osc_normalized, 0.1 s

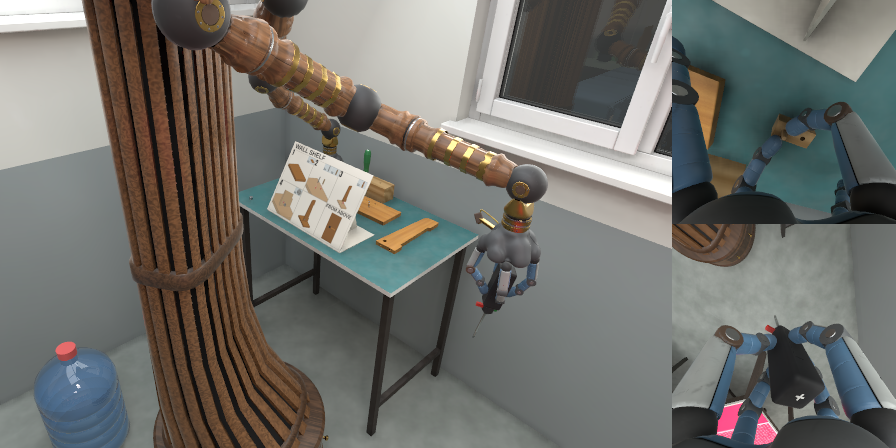R 717 -63 268, 0 0 -100, 99 -10 0, 34, tips 0 -28 176, 31 -8 178, 13 26 176, -21 9 175. L 89 815 21, 0 0 -100, -78 -63 0, 15, tips 0 17 162, 146 0 158, 0 -18 162, -146 0 157. Base. Camera 523 -1042 964, -18 85 -50, 97 23 5

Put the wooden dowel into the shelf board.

[0.000, 0.000, 0.000, 0.000, 0.000, 0.000, 0.81, 0.000, 0.000, 0.000, 0.000, 0.000, 0.000, 0.000, 0.000, 0.000, 0.000, 0.000, 0.000, 0.000, 0.000, 0.000, 0.000, 0.000, 0.000, 0.92, 0.000, -0.007, 0.005, 0.000, 0.000, 0.000, 0.000, 0.000, 0.000, 0.000, 0.000, 0.000, 0.000, 0.000, 0.000]
